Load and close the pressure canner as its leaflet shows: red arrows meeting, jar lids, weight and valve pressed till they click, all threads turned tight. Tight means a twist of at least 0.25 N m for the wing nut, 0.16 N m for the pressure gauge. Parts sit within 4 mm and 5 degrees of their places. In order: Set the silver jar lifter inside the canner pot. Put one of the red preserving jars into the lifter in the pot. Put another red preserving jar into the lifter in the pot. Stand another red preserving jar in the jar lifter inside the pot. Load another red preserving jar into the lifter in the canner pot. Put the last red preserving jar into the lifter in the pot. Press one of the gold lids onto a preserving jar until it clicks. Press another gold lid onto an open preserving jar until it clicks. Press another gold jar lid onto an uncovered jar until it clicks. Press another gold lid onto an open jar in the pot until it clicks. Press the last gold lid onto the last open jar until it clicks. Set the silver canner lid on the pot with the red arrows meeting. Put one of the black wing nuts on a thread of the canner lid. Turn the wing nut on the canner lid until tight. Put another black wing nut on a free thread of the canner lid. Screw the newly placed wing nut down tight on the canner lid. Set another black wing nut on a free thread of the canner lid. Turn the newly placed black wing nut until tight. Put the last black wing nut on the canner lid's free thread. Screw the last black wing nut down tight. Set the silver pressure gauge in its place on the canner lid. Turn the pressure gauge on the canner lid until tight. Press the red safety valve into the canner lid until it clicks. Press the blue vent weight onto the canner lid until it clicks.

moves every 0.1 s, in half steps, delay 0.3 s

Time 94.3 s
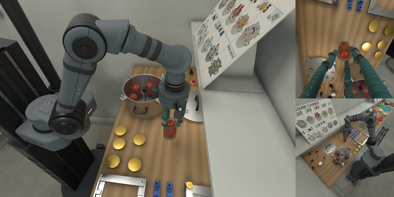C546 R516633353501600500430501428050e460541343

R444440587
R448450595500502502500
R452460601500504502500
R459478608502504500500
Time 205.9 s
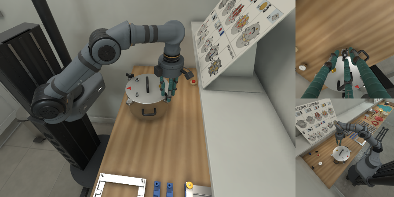C546 R520636388500600500501500400044e464563370

R500500498500398500500
R500498500502396500500
R500500500502396500500
R500500500500396498500
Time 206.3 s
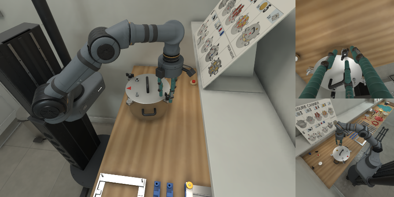C546 R519636388500600500534500406053e464561370

R498500498500396498500e500496500
R498500500500396500500
R500500500500396500500
R502500500500396500500
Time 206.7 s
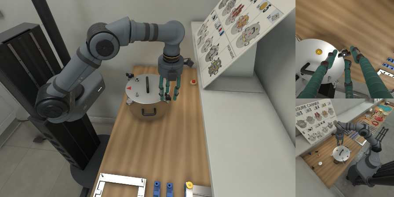C546 R519636387500600500595500469053e463558369

R500500498500396500500
R500500498500396500500
R500500500500394500500
R500500500500394500500e500496500
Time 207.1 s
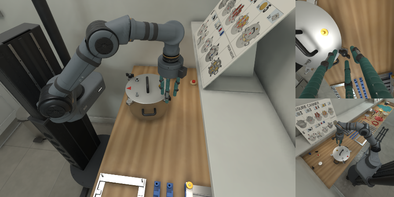C546 R519636387500600500588500547053e464556369

R502500500500396500500
R502500498500398500500
R500500500500396500500
R500498502500394500500
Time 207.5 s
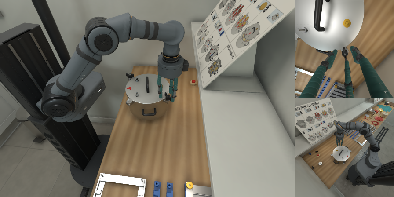C546 R519636387500600500536500593053e464554370

R500500500500394500500
R502500500500396500500e502502500
R502500500500396500500
R500500500500396500500
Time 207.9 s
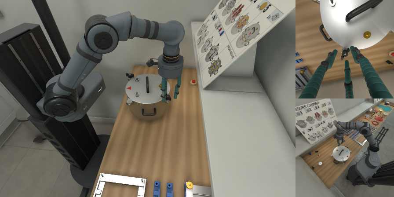C546 R520636387501600500458500591053e464553370

R500500500500396500500
R500500500500396500500
R500500502498394500500
R500500502498402500500
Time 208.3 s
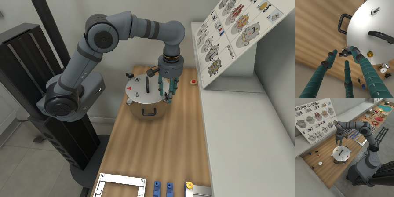C546 R520636387500600501403500524053e464552370

R500500502500440500500
hold
R498500500500498500500
hold
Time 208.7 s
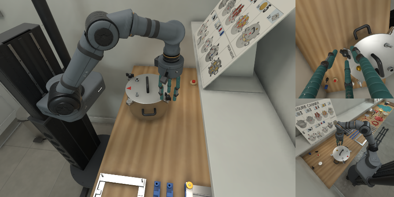C546 R520636388500600500410500456053e465551370

R500500500500500500469
R500502500
R500506500
hold
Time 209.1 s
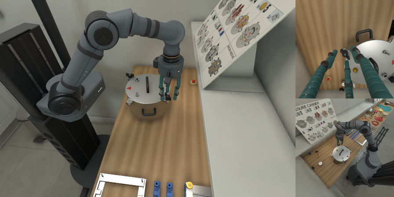C546 R520636388500600500414500449053e465550370

hold
hold
R500500498500504500500
R500500498500522500500e500508498
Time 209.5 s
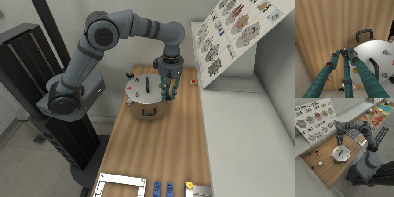C546 R520637388500600500414500449029e465551370

R500500498500546500500
R500500498500576500500
R500500498500598500500
R500500498500606500500
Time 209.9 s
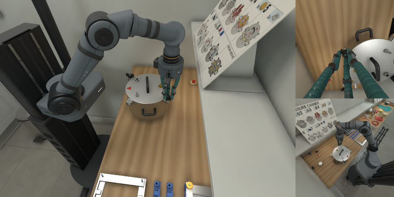C546 R520637388500600500409500459024e465552370

R500500498500608500500
R502500500500608502500e500512498
R502500500500608502500
R502500500500608500500
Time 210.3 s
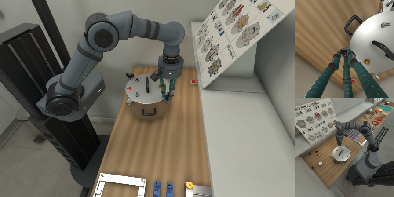C546 R520637387500600500402500521024e464552370

R502500500498608498500
R502500500498608500500
R502500498500606500500
R502500498500606498500e494512496
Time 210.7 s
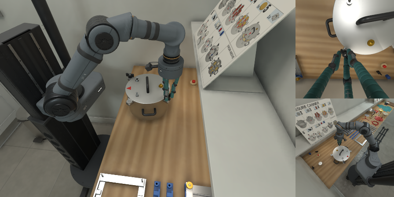C546 R519637387500600500450499586024e465554370

R502498498500608498500
R504500498500608500500
R504500498500608500500
R504500498498608500500
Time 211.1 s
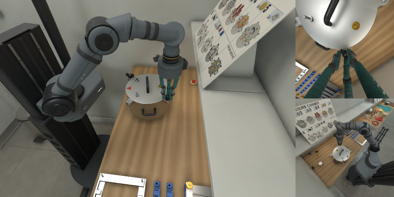C546 R519637388500600500529500596024e464555370

R504500498498608500500
R504500498498608498500
R502500498498608498500
R502500496498608500500
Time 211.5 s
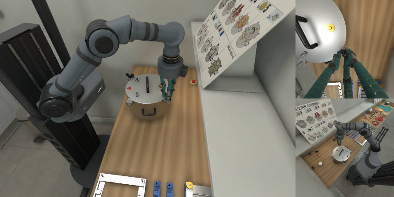C546 R519637388499600500594501533024e464557370

R502500496498606500500
R502500496498608500500
R502500496500608500500
R502500496500608500500
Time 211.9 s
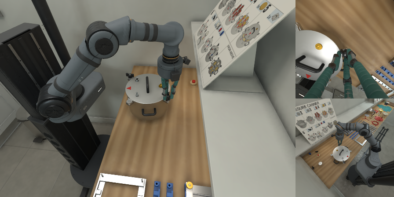C546 R519637388500600501593500462024e464558370

R502500496498600502500e500530502
R500500496498562502500
R500500496500522500500
hold
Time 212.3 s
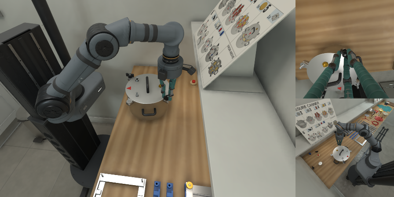C546 R519637388501600501535500406024e463559370

hold
R500496498500498500529
R500494498
hold
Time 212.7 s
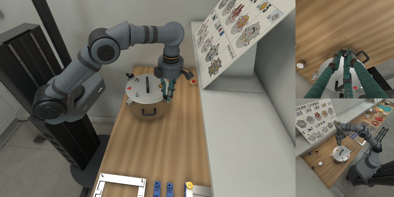C546 R519637388500600500507500400024e463563370

hold
hold
R500500502498492500500
R500500502500456500500
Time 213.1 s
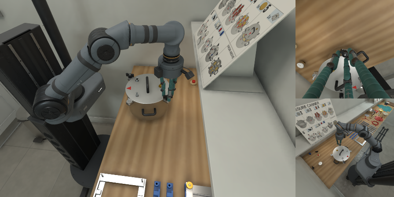C546 R520637388500600501507500400038e463562369

R500500500500418500500
R500500498500402500500
R498500500500398500500
R498500500500398500500
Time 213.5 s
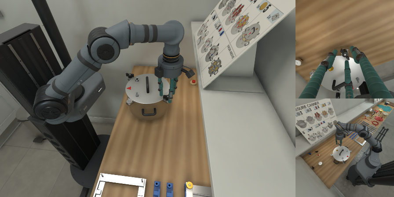C546 R519637388500600500531500405053e464561370

R500498500500400500500
R500500498500398500500e502494500
R500500498500398500500
R500500500500398500500
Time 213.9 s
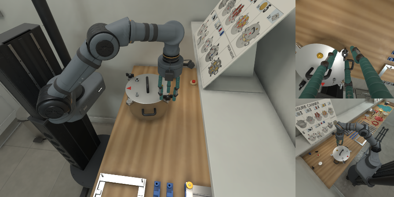C546 R519637388500600500584500445053e464558370

R500500500502398500500
R500500500502400500500
R500500498500398500500
R500500500500398500500e500500500
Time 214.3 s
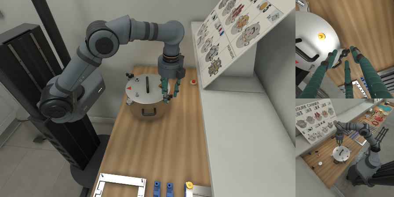C546 R519637388500600500598500521053e464557370

R502500500500398500500
R500500498500398500500
R500500500500404500500
R500500500500442500500
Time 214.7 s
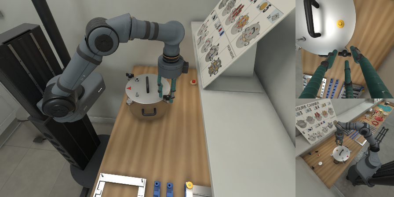C546 R519637388500600500546500589053e464555370

R500500500500480500500
hold
hold
R500502500500502500463
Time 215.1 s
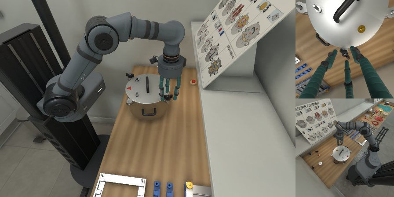C546 R519637387500600500492500600053e464554370

R500504500
R500504500
hold
hold
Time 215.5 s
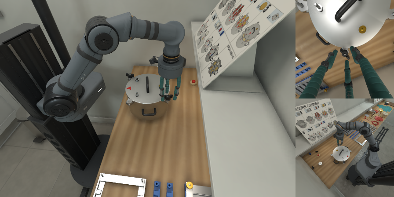C546 R520637387500600500492500600049e464554370

R500500500500508500500
R500500500500544500500
R500500500500584500500
R500500500500602500500e498512498
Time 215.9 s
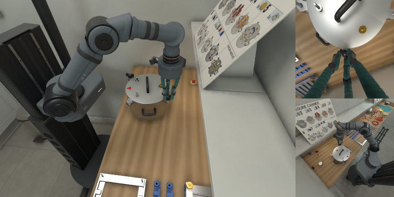C546 R520637387500600500495500600024e464554370

R500500500500606500490
R500500500500606500500
R502500500500604500500
R502500502500604500500
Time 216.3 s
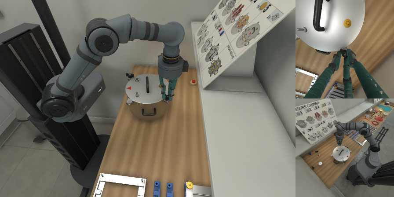C546 R519637387500600500553500585023e464555370

R502500502500602500500
R502500502500590500500
R504500500500570500500
R504500500500548500500
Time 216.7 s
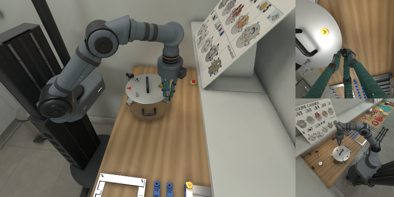C546 R519637388500600500598500521023e463556369

R504500500500532500500
R504500500500516500500
Re504510502
hold
